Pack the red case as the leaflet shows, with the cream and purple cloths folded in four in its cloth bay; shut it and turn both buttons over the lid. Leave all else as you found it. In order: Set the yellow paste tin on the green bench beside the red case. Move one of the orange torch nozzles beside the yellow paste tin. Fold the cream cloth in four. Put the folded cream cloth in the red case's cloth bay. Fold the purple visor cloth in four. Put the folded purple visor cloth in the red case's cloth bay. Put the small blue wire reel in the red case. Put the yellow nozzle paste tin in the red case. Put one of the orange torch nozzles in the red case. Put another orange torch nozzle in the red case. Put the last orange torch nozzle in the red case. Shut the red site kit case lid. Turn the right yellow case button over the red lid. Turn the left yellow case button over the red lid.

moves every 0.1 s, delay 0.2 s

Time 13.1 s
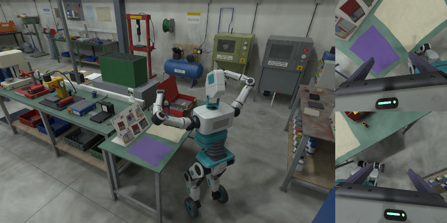C530 R629726729500600500589500547128e690672681 L482740625500600500589500546128e481690555

R500500500 B512501580
B512501581
B512501581
B512501580
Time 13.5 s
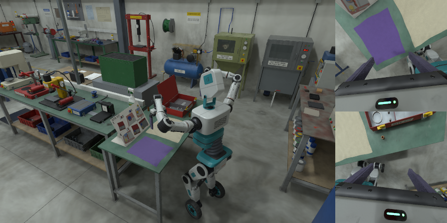C530 R591726736500600500573500569128e659672709 L478740597500600500573500568128e497690527

B512501578
B512500575
B511500571
B510501566
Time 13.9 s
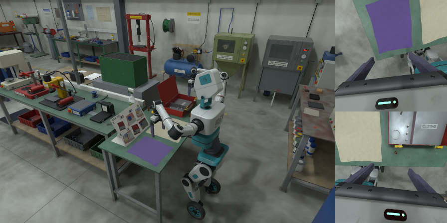C530 R560726735500600500557500582128e637672722 L479740576500600500557500582128e511690513

L500500500 B509501560
B508500554
L500500501 B507500547
R501500501 B506500540
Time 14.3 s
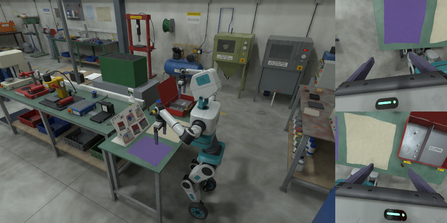C530 R533726728500600500539500592128e610672730 L485740556500600500540500592128e529690500

B505500532
L500500500 B504500523
R501500501 B502500514
L500500501
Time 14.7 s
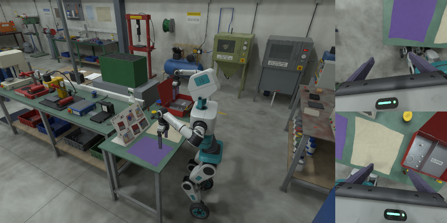C530 R518726722500600500529500596128e593672733 L490740546500600500529500596128e541690495

hold
hold
hold
R500500500
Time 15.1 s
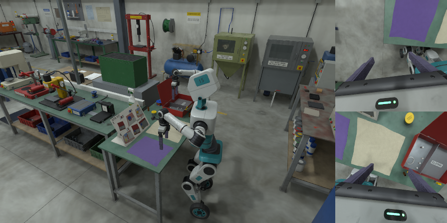C530 R517726722500600500527500596128e590672734 L491740545500600500528500596128e544689494

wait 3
R501499502500501500500
R502499504500502501500
R504498507500503502500
R506498511500504502500
